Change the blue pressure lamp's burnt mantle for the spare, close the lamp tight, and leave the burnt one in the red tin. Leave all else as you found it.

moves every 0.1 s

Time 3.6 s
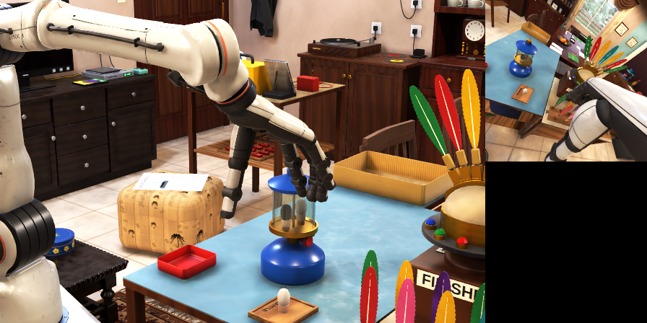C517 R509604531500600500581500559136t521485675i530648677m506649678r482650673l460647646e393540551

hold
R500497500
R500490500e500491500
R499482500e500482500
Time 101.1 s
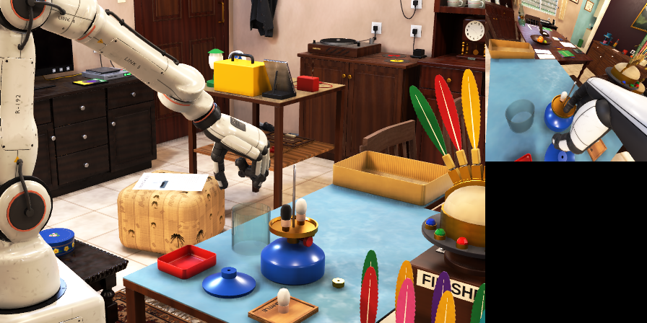C517 R499635645500596529600499501037t521522677i522599678m509561605r486557594l469556585e402526557

R519503484502518500500t500513500
R523503486502518500500t500503499i500496499
R524503487502517500500t501507498i501490498m500500497r500500497l501500497
R523504488502518499500t500504500i499500500m500501500r500499500l501500500
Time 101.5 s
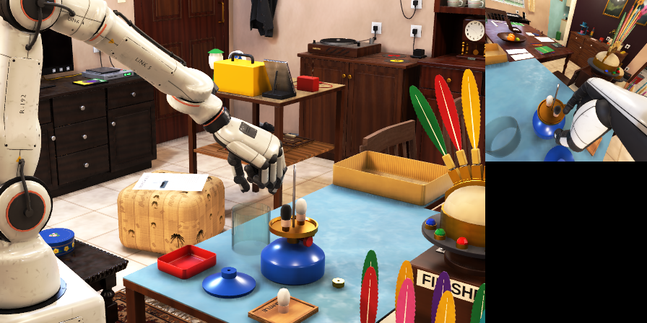C517 R510636639508594532597501474023t522533676i522593677m509561603r486557592l470556583e405526560

R519508490502517498500t500505500i500498500m500501500r499500500l501500500
R513512493502516498500t499499501i499505501m500500502r500500502l500500502
R507514495502514499500t499500500
R502512498501510499500
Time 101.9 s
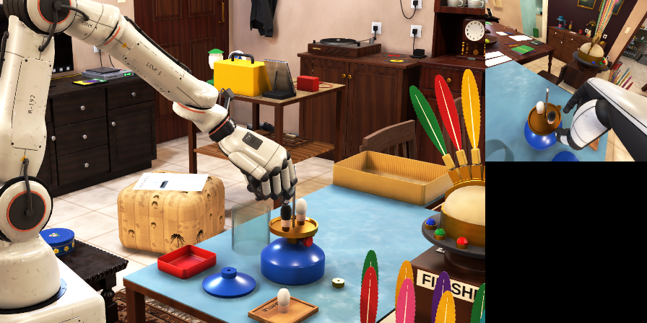C517 R515641637517593533589501454024t521534677i522598678m509562605r486557594l470556585e411528566

R500508499500506499500t500501500
hold
hold
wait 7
R499500499
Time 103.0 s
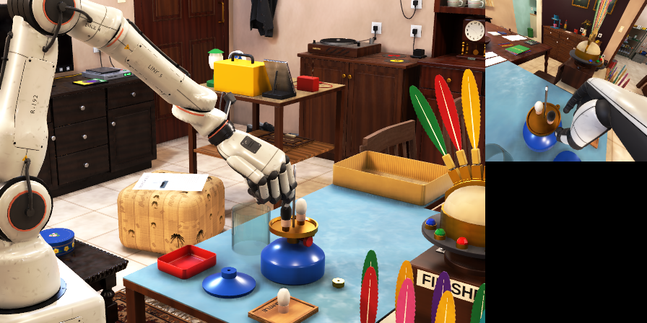C517 R515643637518593532587500451023t521535677i522598678m509562605r486557594l470556585e412528568

hold
hold
hold
R505505500
R510512502
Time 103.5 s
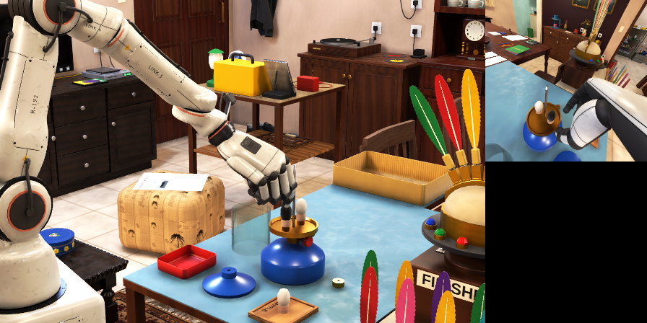C517 R516644637518593532587500451023t521535677i522598678m509562605r486557594l470556585e413529568

R513518506
R513519508
R509517508
R506514508
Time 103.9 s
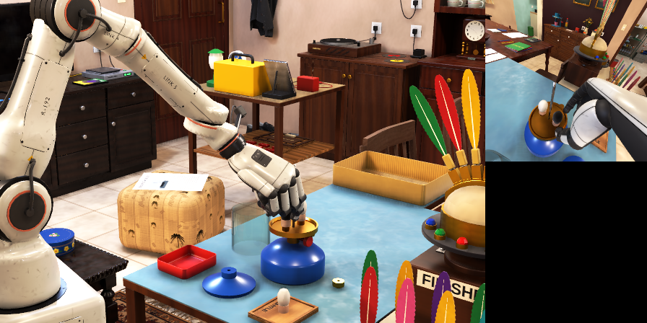C517 R521652641518593532587500451023t521535677i522598678m509562605r486557594l470556585e420532575

R504512507
R503510506
R501505503
hold
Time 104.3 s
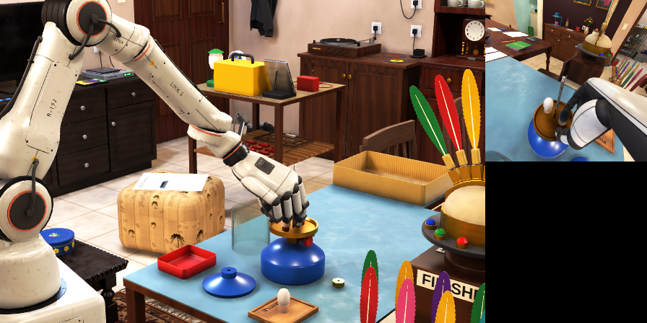C517 R523657644518593532587500451023t521535677i522598678m509562605r486557594l470556585e423535579

hold
hold
Rt500503500i500496500
Rt500505500i500494500
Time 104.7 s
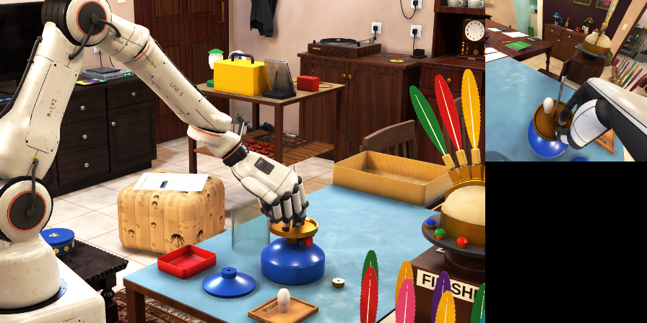C517 R523657643518593532587500451021t521537677i522596679m509562605r486557594l470556585e423535578

Rt500505500i500494500
Rt500504500i500493500
Rt500504500i500493500
Rt500504500i500493500
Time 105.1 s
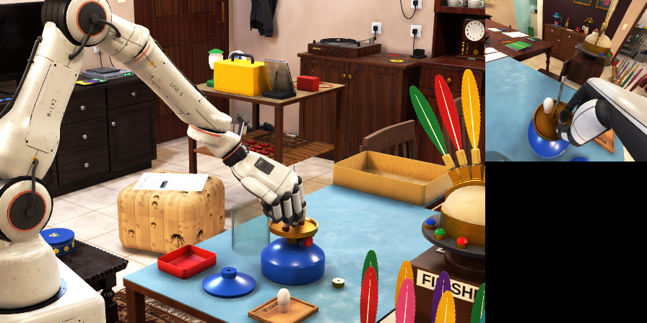C517 R523657643518593532587500451011t521542677i522587679m509562605r486557594l470556585e423535578

Rt500504500i501493500
Rt500504500i500498499
Rt500505500
Rt500501500i501495499
